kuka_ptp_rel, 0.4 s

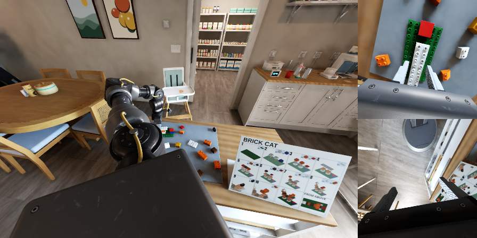R joints 126 22 -93 132 -74 32 -156, 364 -129 370, 0 0 -100, 0 100 0, 110. L joints 93 101 -116 80 -66 4 -130, 209 751 76, 0 0 -100, -33 -94 0, 44. Torso joints 803. Base. Head 67 39. Camera 83 80 691, 30 72 -63, 92 -39 0

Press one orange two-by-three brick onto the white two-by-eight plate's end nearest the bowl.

R: PTP_REL {A1 0.03, A2 -0.16, A3 0.04, A4 -0.04, A5 0.01, A6 0.03, A7 0.12}
L: PTP_REL {A1 -1.32, A2 -7.64, A3 3.42, A4 4.05, A5 -2.19, A6 -1.54, A7 3.90}
